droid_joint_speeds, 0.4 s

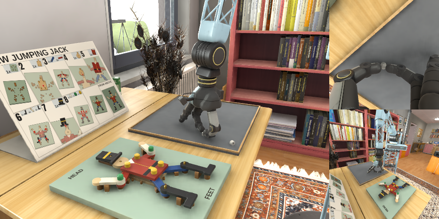R joints 29 51 11 119 -46 14 107, 572 -189 16, 0 -3 -100, 11 -99 3, 9, tips 0 -19 157, 30 119 162, 0 13 159, -30 122 160. Torso joints 660. Base. Camera 931 579 421, -25 -90 -35, -96 28 -1

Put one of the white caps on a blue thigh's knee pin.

[0.09, -0.13, 0.11, 0.04, 0.08, 0.11, -0.09, 0.97, 0.000, 0.003, 0.000, 0.000, -0.003, 0.002, 0.000, 0.000, 0.000, 0.000, -0.009, 0.007, 0.000, 0.000, 0.000, 0.000]
